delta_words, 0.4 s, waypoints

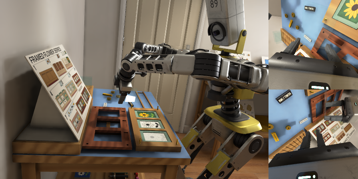R -37 232 1055, -40 67 -63, 22 -59 -77, 20. L -41 294 900, -19 81 55, 21 58 -79, 84. Base. Camera 403, 3 28 96, 99 -10 0

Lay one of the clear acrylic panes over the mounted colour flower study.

R left 119 down 27 away 112 tipaway 23 cw 4 tipleft 6 L right 65 down 16 near 11 tipnear 23 cw 6 tipright 4 close 6 B500500500
